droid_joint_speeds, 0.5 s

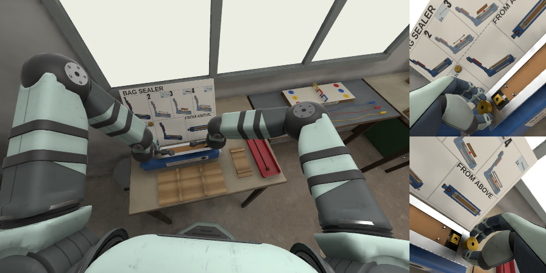R joints 92 3 60 88 58 34 -3, 521 -1 107, 0 1 -100, 100 -4 0, 21, tips 12 22 105, 20 56 105, 5 56 105, -8 36 47. L joints 115 14 15 120 30 39 19, 453 242 106, -1 -1 -100, -94 -34 1, 21, tips 12 -22 104, 21 -55 106, 5 -55 106, -8 -36 47. Torso joints 839. Base. Head 4 57. Camera 125 8 759, 54 4 -84, 7 -100 0

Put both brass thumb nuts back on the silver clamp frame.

[0.20, 0.36, -0.46, 0.06, -1.40, -0.85, -2.00, 0.58, 0.001, -0.016, -0.001, 0.000, 0.010, 0.000, 0.002, 0.011, 0.002, 0.000, -0.002, 0.008, -0.24, -0.32, 0.45, -0.58, 1.07, -1.21, 1.77, 0.58, -0.001, 0.012, 0.000, -0.001, -0.016, 0.000, 0.000, -0.017, -0.001, 0.000, 0.002, 0.008, -0.005, 0.000, 0.000, 0.000, 0.00, 0.00]
